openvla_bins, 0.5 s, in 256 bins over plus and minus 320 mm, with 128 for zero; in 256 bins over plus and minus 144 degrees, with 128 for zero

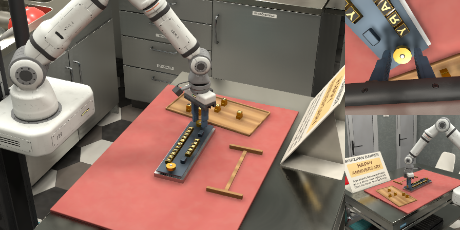R 93 20 1939, 3 85 53, -60 -41 69, 37. Base. Camera 1982, -2 -85 -53

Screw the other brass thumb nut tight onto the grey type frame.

128 128 128 127 82 100 86 128 128 128
